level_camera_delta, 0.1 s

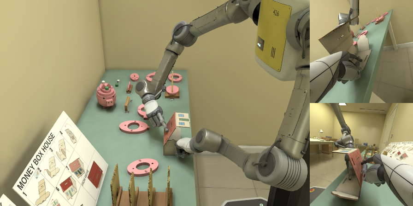R 32 773 1203, 46 81 -36, -12 -34 -93, 0, tips 27 86 102, 31 120 131, 5 44 71, -10 41 64. L 116 847 1073, -5 99 15, 63 15 -76, 0, tips 27 -85 102, 33 -118 130, 6 -43 69, -11 -40 63. Base. Camera 1606, -1 47 88, 100 2 0

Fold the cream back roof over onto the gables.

R504504500501499500500t500500500i502500500m501499500r500500500 L501509498495501497500t500499499i499514505m501500500r500500501 B500500500
